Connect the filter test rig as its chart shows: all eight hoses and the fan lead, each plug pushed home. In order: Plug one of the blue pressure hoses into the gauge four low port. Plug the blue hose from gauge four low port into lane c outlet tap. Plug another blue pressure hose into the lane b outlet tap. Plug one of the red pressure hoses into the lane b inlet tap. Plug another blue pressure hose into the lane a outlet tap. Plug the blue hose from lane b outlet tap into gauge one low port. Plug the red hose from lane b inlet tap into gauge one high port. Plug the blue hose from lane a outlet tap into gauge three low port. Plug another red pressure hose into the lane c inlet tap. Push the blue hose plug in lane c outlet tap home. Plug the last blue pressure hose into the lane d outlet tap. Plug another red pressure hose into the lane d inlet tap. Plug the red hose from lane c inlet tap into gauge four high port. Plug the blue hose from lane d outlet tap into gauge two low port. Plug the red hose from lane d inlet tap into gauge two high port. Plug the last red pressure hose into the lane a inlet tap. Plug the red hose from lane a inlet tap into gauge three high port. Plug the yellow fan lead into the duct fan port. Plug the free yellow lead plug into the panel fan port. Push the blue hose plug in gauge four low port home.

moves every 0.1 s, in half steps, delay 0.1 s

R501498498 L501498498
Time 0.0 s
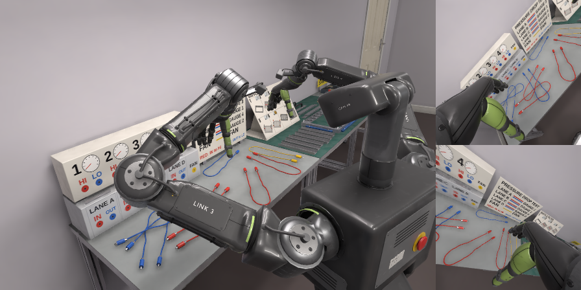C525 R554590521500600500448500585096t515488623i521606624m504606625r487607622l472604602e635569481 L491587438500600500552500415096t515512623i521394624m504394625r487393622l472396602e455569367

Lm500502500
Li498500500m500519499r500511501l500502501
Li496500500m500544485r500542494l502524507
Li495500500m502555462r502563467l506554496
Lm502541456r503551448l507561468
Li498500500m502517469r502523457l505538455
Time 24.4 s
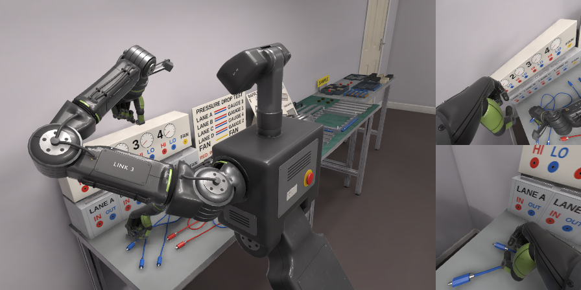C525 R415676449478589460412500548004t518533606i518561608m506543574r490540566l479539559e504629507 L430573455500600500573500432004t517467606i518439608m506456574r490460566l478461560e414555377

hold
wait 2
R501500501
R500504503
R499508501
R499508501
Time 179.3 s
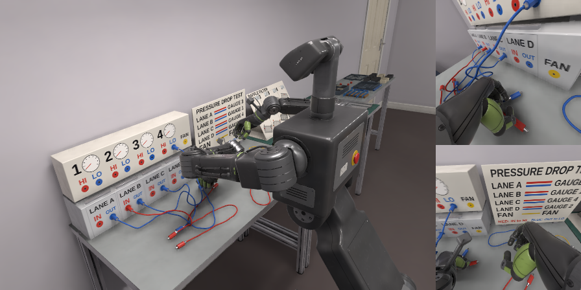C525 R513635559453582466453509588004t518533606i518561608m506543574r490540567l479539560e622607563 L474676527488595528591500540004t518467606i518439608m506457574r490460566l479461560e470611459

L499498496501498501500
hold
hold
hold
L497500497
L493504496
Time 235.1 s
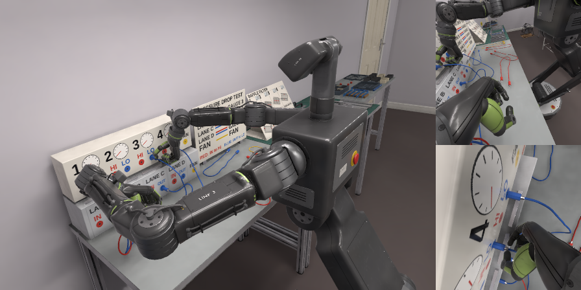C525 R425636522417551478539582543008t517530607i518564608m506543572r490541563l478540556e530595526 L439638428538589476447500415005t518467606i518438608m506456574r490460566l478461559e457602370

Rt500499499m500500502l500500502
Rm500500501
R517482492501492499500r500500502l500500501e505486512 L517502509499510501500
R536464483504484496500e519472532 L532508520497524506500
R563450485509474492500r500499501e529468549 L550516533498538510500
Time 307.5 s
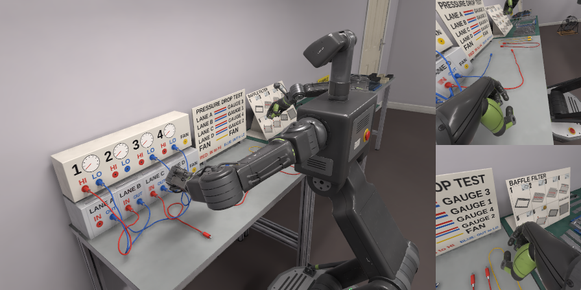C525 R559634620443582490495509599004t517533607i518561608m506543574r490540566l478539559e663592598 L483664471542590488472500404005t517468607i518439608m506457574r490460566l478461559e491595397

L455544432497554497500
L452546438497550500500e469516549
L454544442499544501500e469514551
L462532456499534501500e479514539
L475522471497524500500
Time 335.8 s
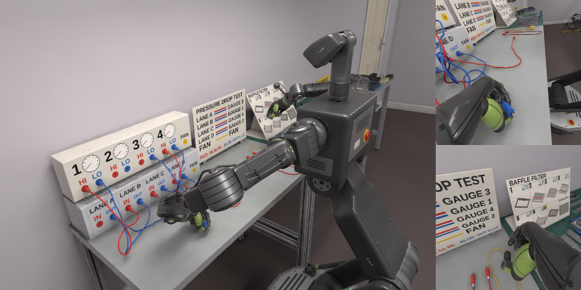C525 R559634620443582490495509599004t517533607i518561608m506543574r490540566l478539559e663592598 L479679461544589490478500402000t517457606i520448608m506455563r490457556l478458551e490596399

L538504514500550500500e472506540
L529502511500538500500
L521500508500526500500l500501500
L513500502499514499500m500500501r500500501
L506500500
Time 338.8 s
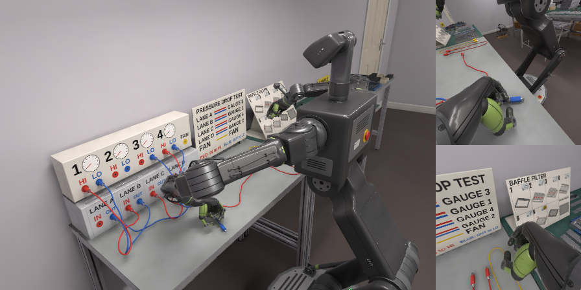C525 R559634620443582490495509599004t517533607i518561608m506543574r490540566l478539559e663592598 L485677462528589465422500438006t517469606i518439608m506456574r490460566l479461560e481598412

Lt500499499i500502499m500500499r500500499l500500499
Lt501496499i501505499m500500498r500500498l500500498
Lt500501501i499497501m500500501r500500501l501500501
hold
L503500500500502500500
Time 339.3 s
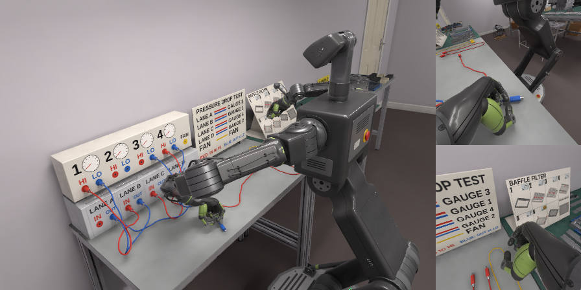C525 R559634620443582490495509599004t517533607i518561608m506543574r490540566l478539559e663592598 L485677462528589464421500439002t518466605i518441607m507456573r490460565l479461559e481598413

L508504503500512500500t500501501i500499501
L514508509500524500500e488498528
L517508512500532500500
L517508512500530500500
L515512508500518500500
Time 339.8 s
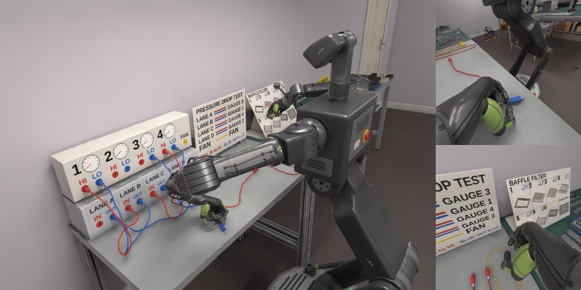C525 R559634620443582490495509599004t517533607i518561608m506543574r490540566l478539559e663593598 L487679464521589460411501455004t518467606i518439608m507456574r490460566l479461559e478598420

L511516503
L508516500
L506512500501500501500
L506506495
L507504487
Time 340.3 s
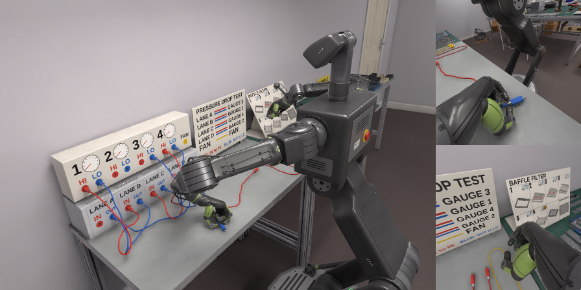C525 R559634620443582490495509599004t517533607i518561608m506543574r490540566l478539559e663592598 L489682465519589459409500459004t518467606i518439608m507456574r490460566l479461559e478600421

hold
L503502492
Li499499501
Lt500495501i500504501
hold
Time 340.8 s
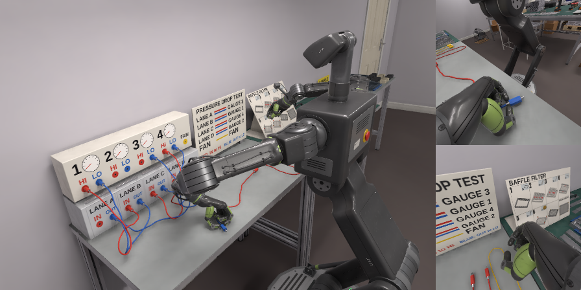C525 R559634620443582490495509599004t517533607i518561608m506543574r490540566l478539559e663593598 L490682464518589459409500459004t518467606i518440607m507456574r490460566l479461559e478600420

Li501505500
Lt499503500i500501500
Lt500498497i501504497m500500499r500500499l500500499
Lt500493495i501508495m500500497r500500497l500500497
Lt501489494i502511494
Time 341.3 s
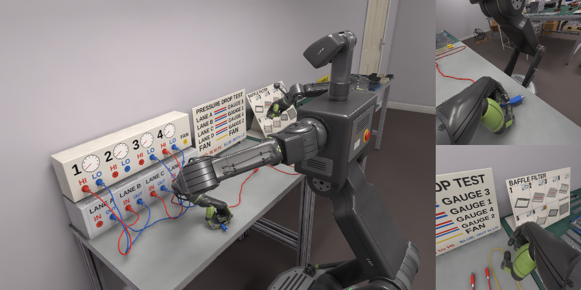C525 R559634620443582490495509599004t517533607i518561608m506543574r490540566l478539559e663593598 L490682464519589459409500459000t518464605i519443607m507456573r490460565l479461559e479600420

Lt501491496i502508496m500500497r500500497l501500497
L503492497t501491496i502509496m500500497r500500497l501499498
L503480497t501490496m500500497l501499498
L501466499t501493497i500507497m500500497r500500497l500500498
L500456500t500496499i497504499m500500497l500500498
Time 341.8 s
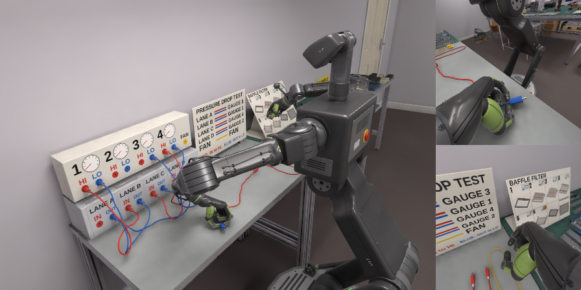C525 R559634620443582490495509599004t517533607i518561608m506543574r490540566l478539559e663593598 L490680463518589459409500459000t518462605i522446607m507456568r490460561l479460555e479598418

L500464500i498504498m500500497r500499497l500500498
L501482499i500505498m500500497l500499498
L501494499t501495498m500500497r500499498
hold
Lm500499499r499499499l500499499
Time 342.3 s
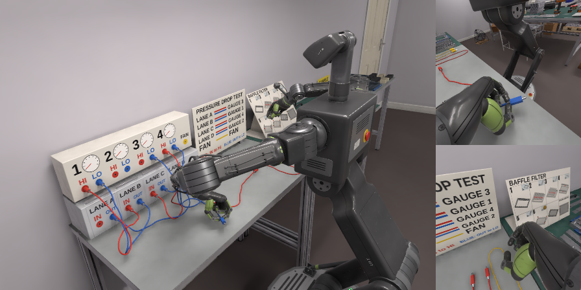C525 R559634620443582490495509599004t517533607i518561608m506543574r490540566l478539559e663593598 L490674463518589459409500459000t517463606i519445608m507456564r490459557l479459552e480597416

hold
L501498499500498500500
L501492507500486500500r500499499
L500484514500472500500
L501478521500456500500
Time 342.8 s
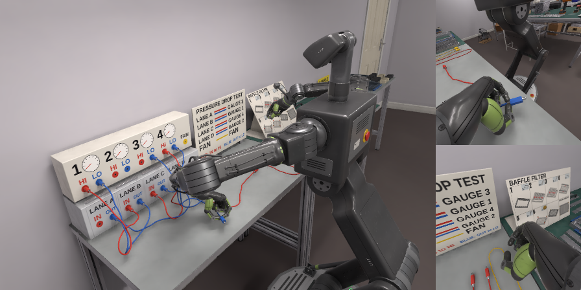C525 R559634620443582490495509599004t517533607i518561608m506543574r490540566l478539559e663593598 L490673465523589461414500450000t517463606i519445608m507455563r490458556l478458551e480597415

L501472527501444501500e517486462
L498468530501438501500e520486460
L496468531501438501500t501494497i500506497r500499500e524488455
L496470531501438501500t502493496i501507496
L493470531501438501500t501494497i501506497
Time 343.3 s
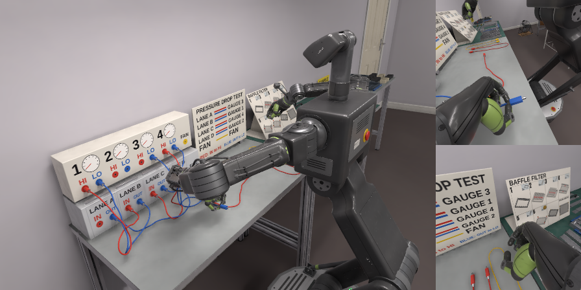C525 R559634620443582490495509599004t517533607i518561608m506543574r490540566l478539559e663592598 L489665474539590479454499411000t517463606i519446608m507455563r490457556l478458551e486593403

L491470528501438501500i501505497
L488468528503438503500
L488468528503438503500
L486470529501438501500
L482470528501438501500
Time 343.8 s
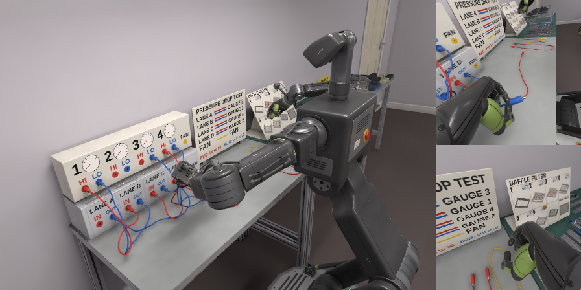C525 R559634620443582490495509599004t517533607i518561608m506543574r490540566l478539559e663592598 L486657483542590505511500401000t517463606i519446607m507455563r490457556l478458551e495592393

L481470526500438500500i501506497
L479470525500438500500
L479472525497438500500t501493497i501507497
L477472522497438500500t502491496i502508496
L474474522497438497500t502490495i502509495
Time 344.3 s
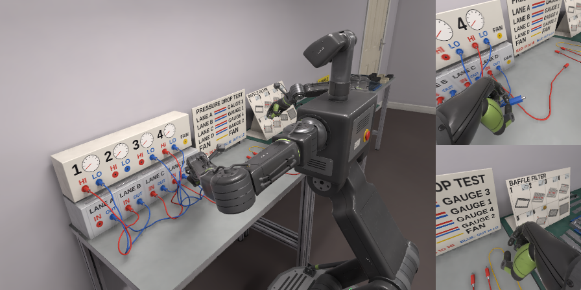C525 R559634620443582490495509599004t517533607i518561608m506543574r490540566l478539559e663592598 L479650491533591525563499423000t517463606i519446608m507455563r490457556l478458551e499591388

L471474519499436496500t502489494i502510494
L467474517497436497500t502488493i501512493
L464474512499436496500
L463476507499436493500
L462478503499438493500
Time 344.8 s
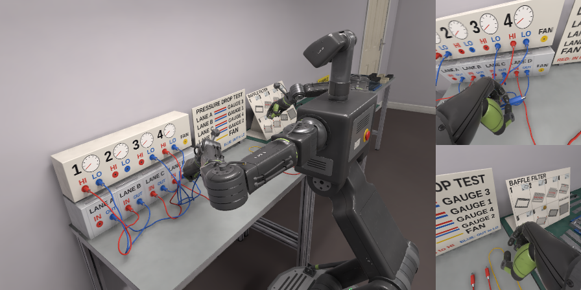C525 R559634620443582490495509599004t517533607i518561608m506543574r490540566l478539559e663592598 L468643495517590540597492477000t517462606i519446607m507455563r490457556l478458551e494591393

L459480500499438493500
Re501500501 L455482496502438493500e471490539
L451484489502440493500e473488536
L444486484502442493500t502490495i502510495e481492529
L438490478505444490500t502488494i502511494e486494526
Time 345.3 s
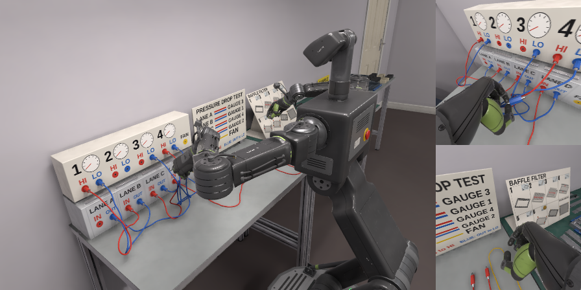C525 R559634620443582490495509599004t517533607i518561608m506543574r490540566l478539559e663592598 L455639494500589546595486527000t517462606i519446608m507455563r490457556l478458551e487589403

L431490474506448492500i502511493
L424490472507454493500t502491496i502508495m500500499
L417496474509458495500t501494497i500506497r500500499
L411500479507462496500
L407504492507468496500
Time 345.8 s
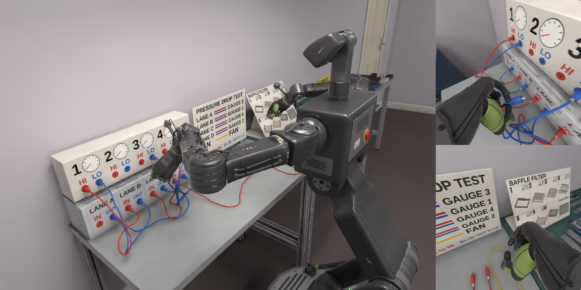C525 R559634620443582490495509599004t517533607i518561608m506543574r490540566l478539559e663593598 L433638487486586549574477563000t517463606i519446608m507455562r490457556l478458551e483589408

L406506509506474497500
L414510526501484499500t502492496i502507496e473496564
L425510537500492500500t502491496i502509495e475494567
L447506534500498503500t502489495i502510494
L470504523t502488494i501511493
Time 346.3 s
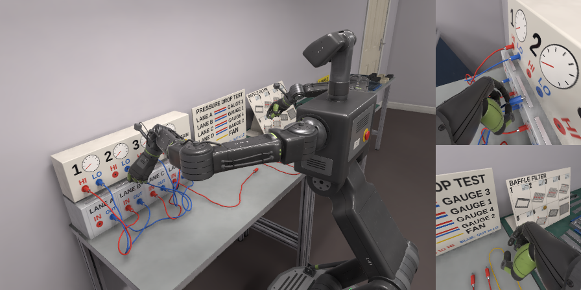C525 R558634620443582490495509599004t517533607i518561608m506543574r490540566l478539559e663593598 L411641493481585548564473572000t517462606i520446608m507455562r490457556l478458551e477588424

L486498511t502487493i502512492
Lt502491495i502508495
Lt501494497i501505497
hold
hold
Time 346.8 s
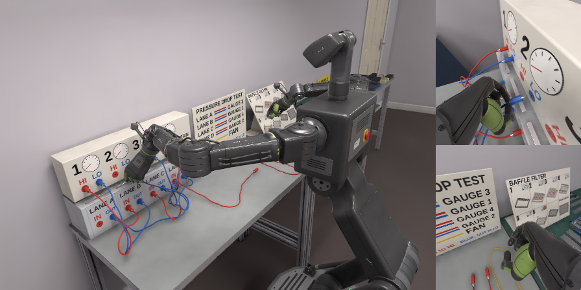C525 R559634620443582490495509599004t517533607i518561608m506543574r490540566l478539559e664593598 L408641495480585548565474572000t517462606i519446608m507455562r490457556l478458551e476589426

L497502508i501506497
L492504515
L493502513
L494498505
L496498504
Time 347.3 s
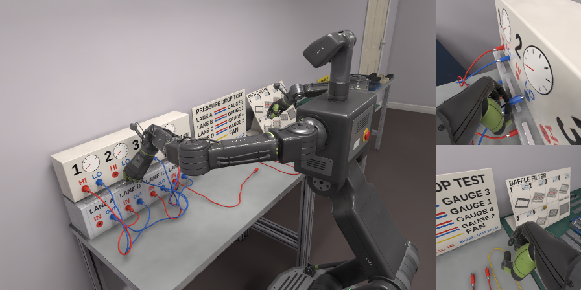C525 R559634620443582490495509599004t517533607i518561608m506543574r490540566l478539559e664593598 L406642498480585548565474572000t517462606i519446608m507455562r490457556l478458551e475589429

L496498504
L499492501
L500488500
L501486501t502492496i502508495
L500484503t502491496i502509495
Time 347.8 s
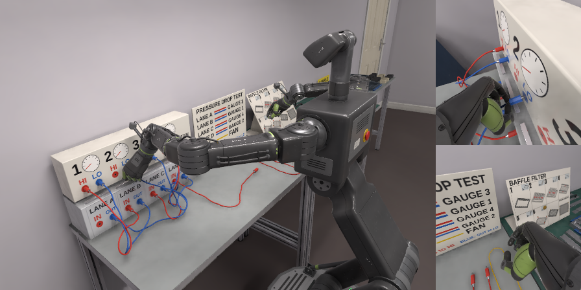C525 R559634620443582490495509599004t517533607i518561608m506543574r490540566l478539559e663593598 L406641498480585548564474572000t516462606i519445608m507455562r490457556l478458551e475589430

L500484503t502490495i502510494
L500484506t502489494i501511493
L500486506t502488493i501513492
hold
hold
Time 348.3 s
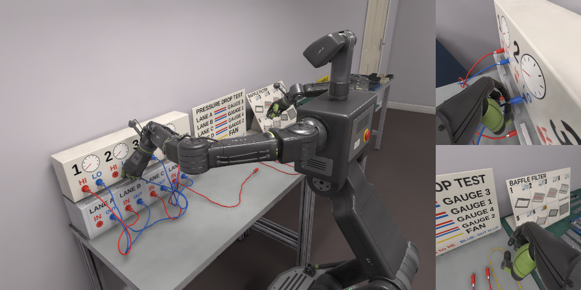C525 R558634620443582490495509599004t517533607i518561608m506543574r490540566l478539559e663593598 L406640498480586548564474572000t517461605i520445608m507455562r490457556l478458551e475588430

hold
hold
L501488510
L500484514
L495484518
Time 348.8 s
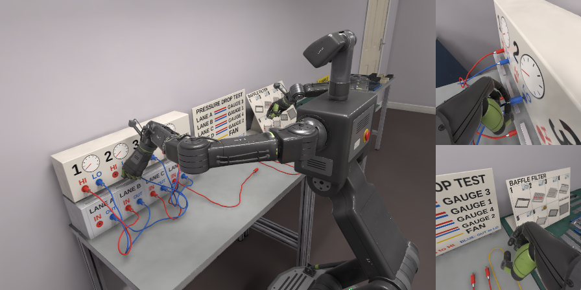C525 R559634620443582490495509599004t517533607i518561608m506543574r490540566l478539559e663593598 L406639498480586548564474572000t517461605i520445608m507455562r490457556l478458551e475588431

L492486521
L492490524
L491490525
L489490527
L488490528
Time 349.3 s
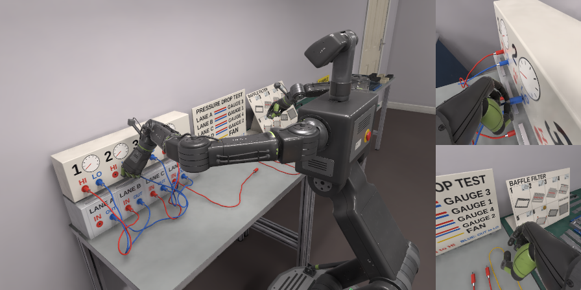C525 R559634619443582490494508599004t517533607i518561608m506543574r490540566l478539559e663593598 L405638498480586547563474573000t516460604i520445608m507455562r490457556l478458551e475588433

hold
hold
L495492521
L500494514
L504496510
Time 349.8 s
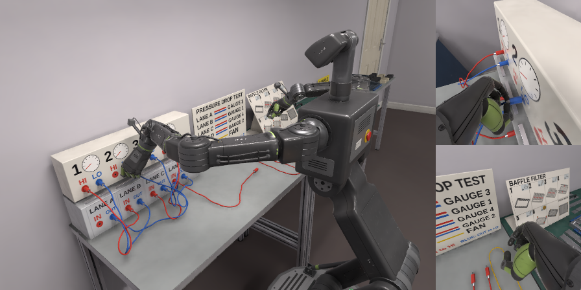C525 R559634620443582490495508599004t517533607i518561608m506543574r490540566l478539559e663593598 L405638498480585548563474573000t516460604i520445608m507455562r490457556l478458551e475588432

L505496506
hold
hold
hold
L507494510
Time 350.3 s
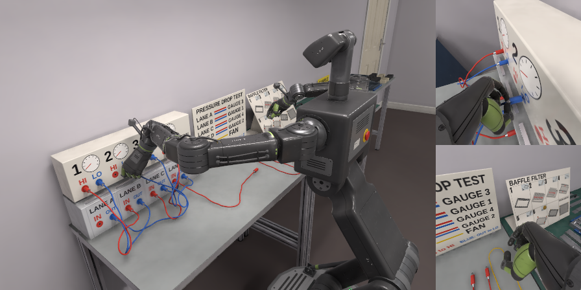C525 R559634620443582490495509599004t517533607i518561608m506543574r490540566l478539559e663593598 L406639498480585548564474572000t516460604i520445608m507455562r490457556l478458551e475588431

L507496513
L502494514e500490508
L497492517
L495490518
L494490522
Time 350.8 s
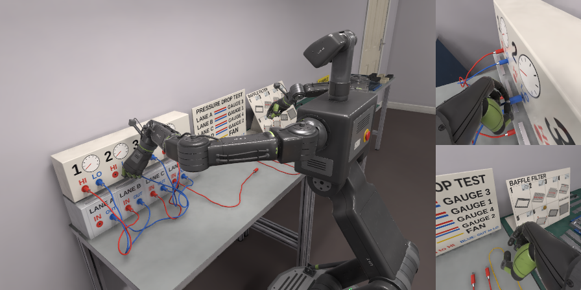C525 R559634620443582490495508599004t517533607i518561608m506543574r490540566l478539559e663593598 L406639499480586548563474573000t516460604i520445608m507455562r490457556l478458551e475587432

L491490525
L489492527
hold
L497490520
L501490513
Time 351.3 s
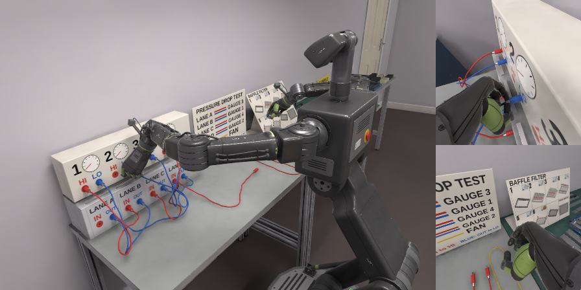C525 R559634620443582490495508599004t517533607i518561608m506543574r490540566l478539559e663593598 L405639500480586548563474573000t516460604i520445608m507455562r490457556l478458551e474588434

L505492506
L508494500
L511494497
L511494497
hold
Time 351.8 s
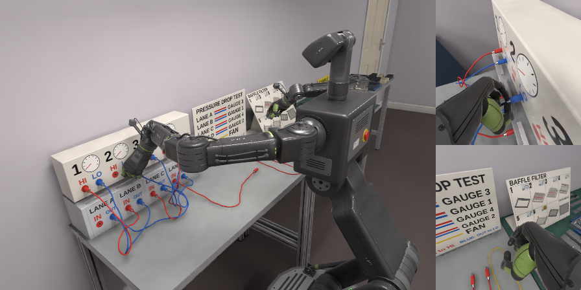C525 R558634621444582490495509599004t517533607i518561608m506543574r490540566l478539559e664593598 L406639500480585548564474572000t517460604i520445609m507455562r490457556l478458551e475588431

hold
hold
hold
L504496499
hold
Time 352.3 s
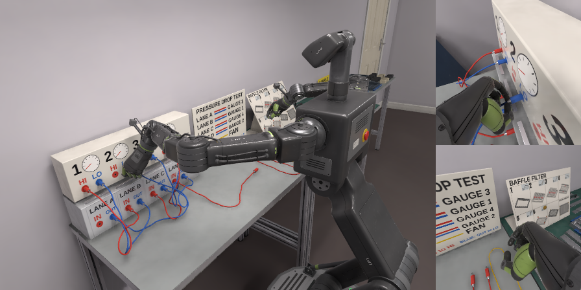C525 R558634620443582490495509599004t517533607i518561608m506543574r490540566l478539559e664593598 L406639499480585548564474572000t517460604i520445609m507455562r490457556l478458551e475588431

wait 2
Lt502490495
Lt502493497i501510493m500500502r500501502l500501501
Lt501502501i499501497m500501507r500502506l501501504
Lt501509503i499493499m500502508r500503507l501502507
Lt501510503i499491499m500501508r500501507l500501504
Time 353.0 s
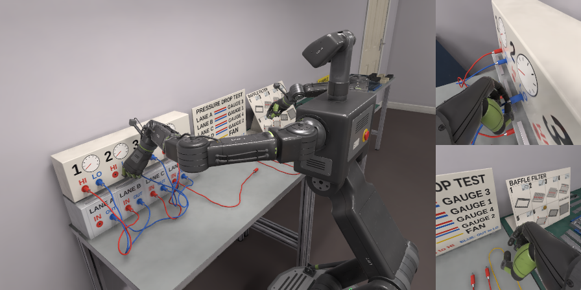C525 R559634620443582490495509599004t517533607i518561608m506543574r490540566l478539559e664593598 L406639499480585548565474572000t518463606i519443608m507457568r490459561l479460555e475588431

Lt500509502i499491500m499500506
Lt500504500i499496500r500500502l500500502
Lt500501499r500500502
L501498499t500499499
L516486485i500501500l500500501
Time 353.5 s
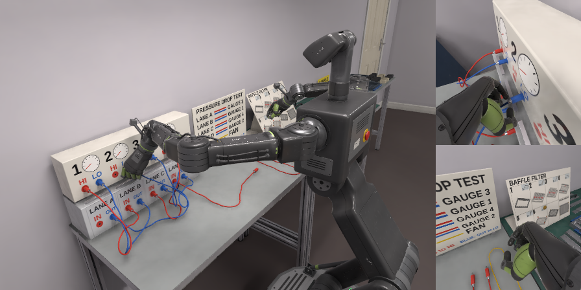C525 R558634620443582490495509599004t517533607i518561608m506543574r490540566l478539559e664593598 L406639499480585548565474572010t518471607i518435608m506457574r490460566l478460558e475588431

L536472466
L566462459500504500500
L592460466499510501500l501501501
L609470485497518503500
L616480506496524504500t500497500i500503500
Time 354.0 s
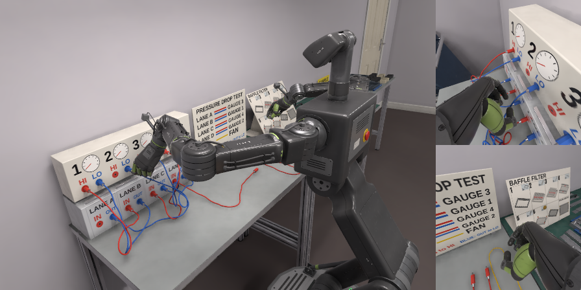C525 R559634620443582490495509599004t517533607i518561608m506543574r490540566l478539559e664593598 L426631492482585549570476567009t518470606i518436608m506457574r490460566l479461560e480587415

L615488523496528504500t500498499i500503499e511492479
L611494536496530504500t500499500i500502500
L606500548496532504500t500498499i500503499r500500499l500500499
L602504558496536504500t500500501i500501500r499500500l500499500
L596508564496538504500t500498499i500503499r500500499l500500499
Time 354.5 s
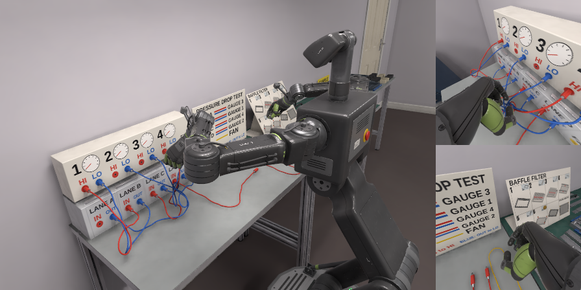C525 R559634620443582490495509599004t517533607i518561608m506543574r490540566l478539559e663593598 L456630503492587549587483545004t518467606i518439607m506457574r490460566l479461559e480586415

L591512568496538504500t500500501i500500501r500500501l500500501e480492552
L589518568496538504500e481494565
L589522568497538506500e481500565
L589530562498538507500e485504569
L589532559500538506500r500500499
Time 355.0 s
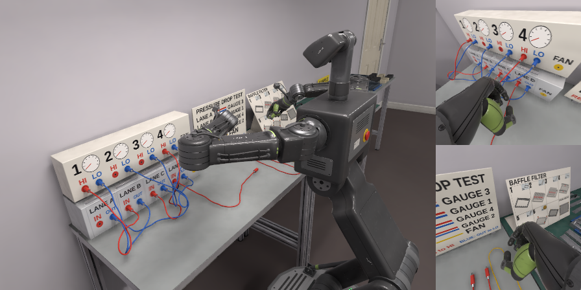C525 R559634620443582490495509599004t517533607i518561608m506543574r490540566l478539559e663593598 L480636522504589546599489512004t518467607i518439608m506457574r490460567l479461560e475585433

L589538556500540506500l500500499
L588544552501538507500
L588550549503538506500
L586554548501538504500e505528575
L582558546503536506500e509534574
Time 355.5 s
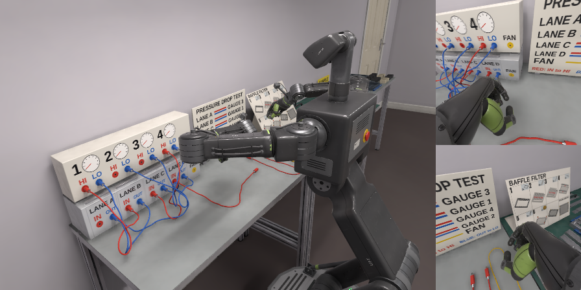C525 R559634620443582490495509599004t517533607i518561608m506543574r490540566l478539559e663593598 L504649537515589542597495476004t518467607i518439608m506457574r490460566l478461559e473592453

L582562546503534506500e512540574
L581568545503532503500e518546571
L577572543503530503500
L570568542503528503500
L561568539501526501500e530548552
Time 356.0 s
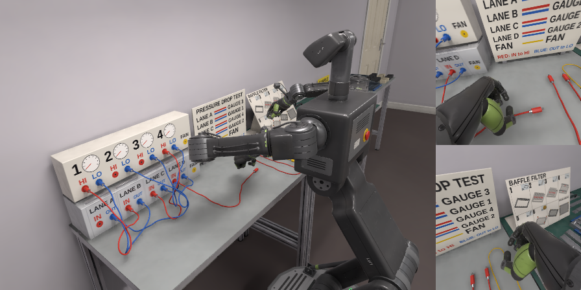C525 R559634621443582490495509599004t517533607i518561608m506543574r490540566l478539559e664593598 L526668550524589538586499448004t518467607i518439608m506457574r490460566l478461559e479605472

L547554530501518501500e524536540
L529536519501512501500e516522526
L514516509
L503504500
L500500497501500499500
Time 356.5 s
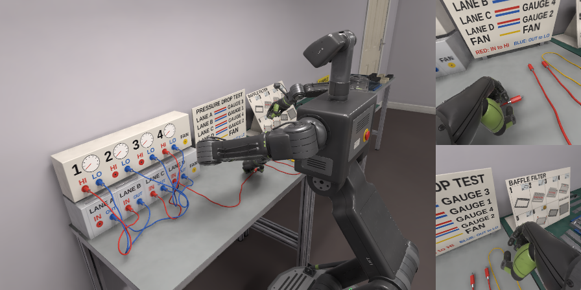C525 R559634621443582490495509599004t517533607i518561608m506543574r490540566l478539559e663593598 L533677556527589536580500440004t518467607i518439608m506457574r490460566l478461559e483611479

hold
hold
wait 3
L497498497
hold
hold
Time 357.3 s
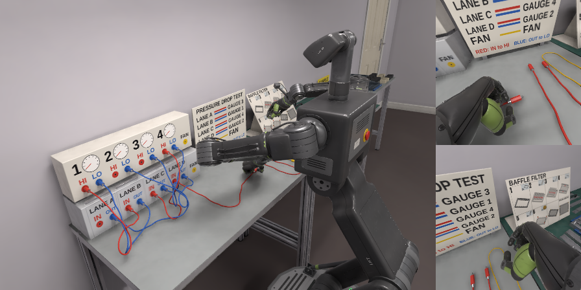C525 R559634621443582490495509599004t517533607i518561608m506543574r490540566l478539559e663593598 L533677556528589536580500440004t518467607i518439608m506457574r490460566l478461559e483611479

hold
L493506501501502501500
L487512504
L487516504
L493518504500502500500
L494516503
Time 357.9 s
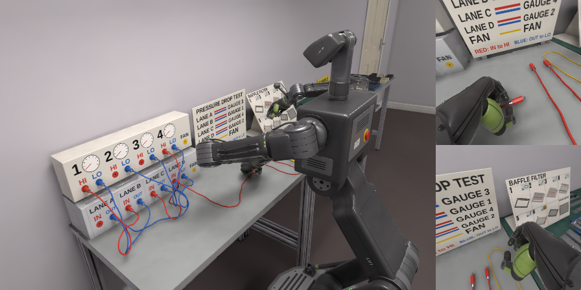C525 R559634621443582490495509599004t517533607i518561608m506543574r490540566l478539559e663593598 L531680557528589536579500439004t518467607i518439608m506457574r490460566l478461559e483613478

L499510501
L504504504
L508500509
L505500506i500500499
hold
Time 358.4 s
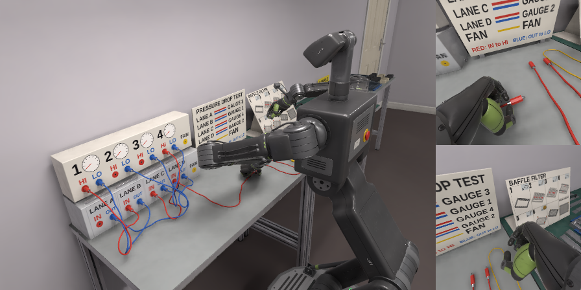C525 R559634620443582490495509599004t517533607i518561608m506543574r490540566l478539559e663593598 L531682559528589536579500438004t518467606i518439608m506457574r490460566l478461559e484614479

hold
Lt500496500i501505500
Li500505500
Li500505500
Lt500502500i500500499
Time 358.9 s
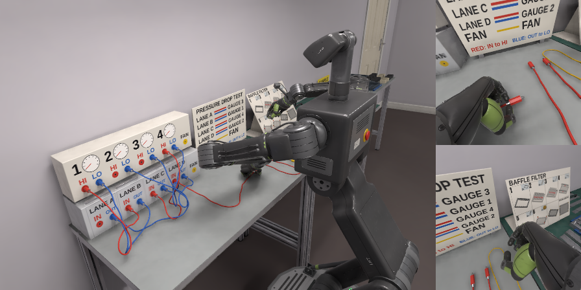C525 R559634621443582490495509599004t517533607i518561608m506543574r490540566l478539559e663593598 L531682559528589536579500438000t518464606i518442608m506457574r490460566l478461559e484614479

Lt500498498i501504498m500500499r500500499l500500499
Lt501493495i502508495m500500497r500500497l501500497
Lt501489494i502511494
Lt500491496i501508496m501500497r500500497l501499497
L501490499t500496499i500504499m501500497r500500497l501499498e501490507
